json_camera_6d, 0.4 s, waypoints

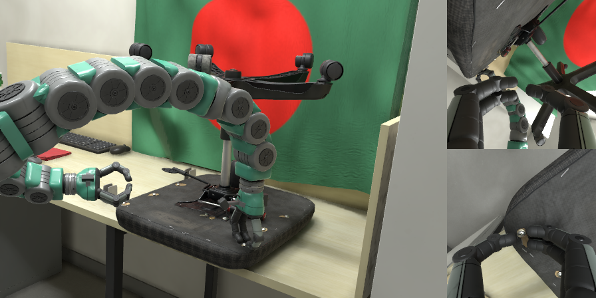R 57 241 1208, -7 97 24, -42 -25 87, 15, tips 0 -17 129, 12 15 131, -12 15 131. L -253 95 1336, 97 1 23, -11 -86 50, 11, tips 0 15 130, 12 -13 131, -12 -14 131. Camera 591, 7 -97 -25
{"right": {"position": [0.057, 0.241, 1.208], "rotation": [-0.903, 0.041, -0.428, -0.424, -0.249, 0.871], "gripper": 0.015, "thumb": [0.000, -0.017, 0.129], "index": [0.012, 0.015, 0.131], "middle": [-0.012, 0.015, 0.131]}, "left": {"position": [-0.253, 0.095, 1.336], "rotation": [-0.198, 0.513, 0.835, -0.110, -0.858, 0.501], "gripper": 0.011, "thumb": [0.000, 0.015, 0.130], "index": [0.012, -0.013, 0.131], "middle": [-0.012, -0.014, 0.131]}}

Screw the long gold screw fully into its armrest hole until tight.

{"right": {"position": [0.053, 0.240, 1.211], "rotation": [-0.130, 0.233, -0.964, -0.989, -0.103, 0.108], "gripper": 0.009, "thumb": [0.000, -0.013, 0.129], "index": [0.012, 0.012, 0.131], "middle": [-0.012, 0.012, 0.131]}, "left": {"position": [-0.253, 0.095, 1.336], "rotation": [-0.198, 0.513, 0.835, -0.110, -0.858, 0.501], "gripper": 0.011, "thumb": [0.000, 0.015, 0.130], "index": [0.012, -0.014, 0.131], "middle": [-0.012, -0.014, 0.131]}}
